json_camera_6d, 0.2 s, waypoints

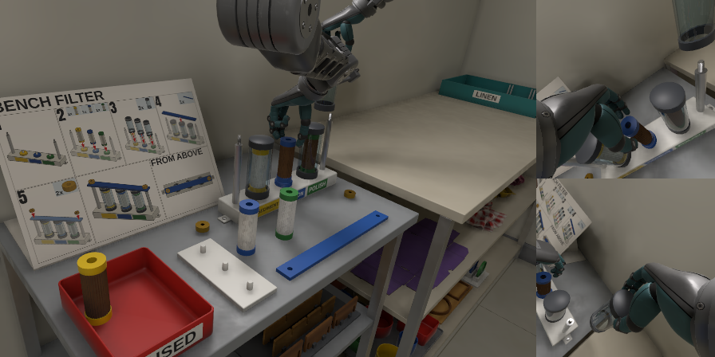R 161 -309 1057, -8 89 44, -93 -22 28, 50, tips 14 13 124, 24 77 125, 6 78 125, -10 43 55. L 50 -97 954, -8 89 44, 70 37 -61, 48, tips 15 -15 125, 24 -78 126, 6 -78 125, -10 -40 66. Base. Camera 487, 9 -90 -44
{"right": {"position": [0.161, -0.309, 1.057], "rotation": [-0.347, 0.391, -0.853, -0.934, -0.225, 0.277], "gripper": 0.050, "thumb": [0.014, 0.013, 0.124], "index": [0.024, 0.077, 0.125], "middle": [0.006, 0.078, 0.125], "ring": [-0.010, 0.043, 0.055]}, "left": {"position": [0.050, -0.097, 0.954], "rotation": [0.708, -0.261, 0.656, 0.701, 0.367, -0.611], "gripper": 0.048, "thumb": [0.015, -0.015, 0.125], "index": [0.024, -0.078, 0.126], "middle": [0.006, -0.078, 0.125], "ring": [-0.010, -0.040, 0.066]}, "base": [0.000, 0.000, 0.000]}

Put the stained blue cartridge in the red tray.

{"right": {"position": [0.161, -0.309, 1.057], "rotation": [-0.346, 0.391, -0.853, -0.934, -0.225, 0.276], "gripper": 0.034, "thumb": [0.016, 0.035, 0.121], "index": [0.022, 0.067, 0.124], "middle": [0.007, 0.068, 0.123], "ring": [-0.010, 0.043, 0.055]}, "left": {"position": [0.048, -0.077, 0.964], "rotation": [0.708, -0.262, 0.655, 0.701, 0.367, -0.611], "gripper": 0.028, "thumb": [0.016, -0.027, 0.123], "index": [0.023, -0.073, 0.125], "middle": [0.006, -0.074, 0.124], "ring": [-0.010, -0.040, 0.065]}, "base": [0.000, 0.000, 0.000]}
